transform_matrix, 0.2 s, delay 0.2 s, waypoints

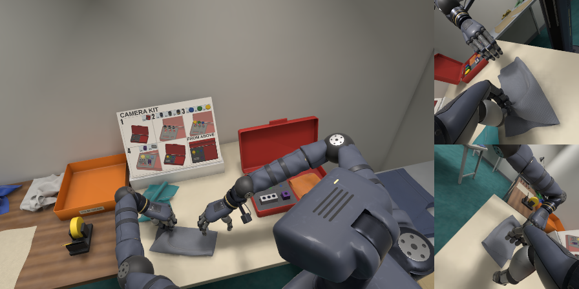R 474 81 88, 1 3 -100, 26 96 3, 75, tips 15 2 125, 21 92 125, 4 92 125, -13 92 122, -28 94 107. L 600 247 30, -3 -6 -100, 39 92 -6, 0, tips 14 -47 121, 20 -59 125, 4 -55 123, -13 -52 122, -28 -54 109. Base. Camera -77 249 977, 72 -26 -64, -39 -92 -7
right matrix: -0.965 0.261 0.005 0.474 0.262 0.965 0.029 0.081 0.002 0.029 -1.000 0.088; gripper: 0.075; thumb: 0.015 0.002 0.125; index: 0.021 0.092 0.125; middle: 0.004 0.092 0.125; ring: -0.013 0.092 0.122; little: -0.028 0.094 0.107
left matrix: -0.919 0.394 -0.028 0.600 0.395 0.917 -0.059 0.247 0.002 -0.065 -0.998 0.030; gripper: 0.000; thumb: 0.014 -0.047 0.121; index: 0.020 -0.059 0.125; middle: 0.004 -0.055 0.123; ring: -0.013 -0.052 0.122; little: -0.028 -0.054 0.109
base: 0.000 0.000 0.000

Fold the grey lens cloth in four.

right matrix: -0.963 0.269 0.007 0.477 0.269 0.963 0.031 0.084 0.002 0.032 -0.999 0.086; gripper: 0.073; thumb: 0.015 0.002 0.124; index: 0.021 0.091 0.125; middle: 0.004 0.090 0.125; ring: -0.013 0.091 0.122; little: -0.028 0.092 0.108
left matrix: -0.919 0.393 -0.028 0.601 0.394 0.917 -0.059 0.246 0.002 -0.065 -0.998 0.030; thumb: 0.019 -0.069 0.108; index: 0.020 -0.041 0.118; middle: 0.004 -0.049 0.121
